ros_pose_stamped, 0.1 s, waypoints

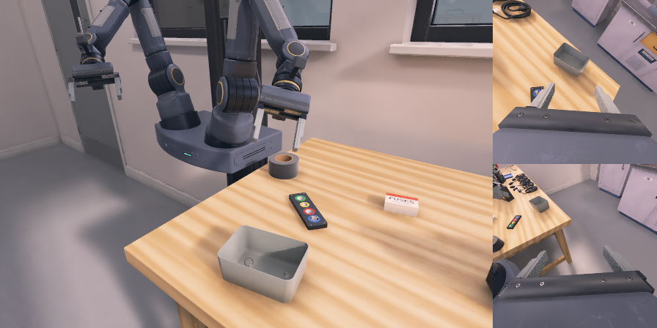R 398 -28 236, 36 76 -55, 90 -44 -2, 110. L 242 506 188, 68 34 -65, 61 -75 25, 77. Camera 722 901 430, -63 -64 -43, -70 71 -4
right_pose: {position: {x: 0.3980, y: -0.0285, z: 0.2358}, orientation: {x: -0.748, y: -0.463, z: -0.398, w: 0.259}}
right_gripper: {position: 0.1100}
left_pose: {position: {x: 0.2417, y: 0.5062, z: 0.1882}, orientation: {x: -0.837, y: -0.352, z: -0.419, w: 0.029}}
left_gripper: {position: 0.0774}

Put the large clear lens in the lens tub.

right_pose: {position: {x: 0.3981, y: -0.0286, z: 0.2356}, orientation: {x: -0.748, y: -0.463, z: -0.398, w: 0.259}}
left_pose: {position: {x: 0.2261, y: 0.5121, z: 0.1652}, orientation: {x: -0.841, y: -0.352, z: -0.407, w: 0.056}}
left_gripper: {position: 0.0722}
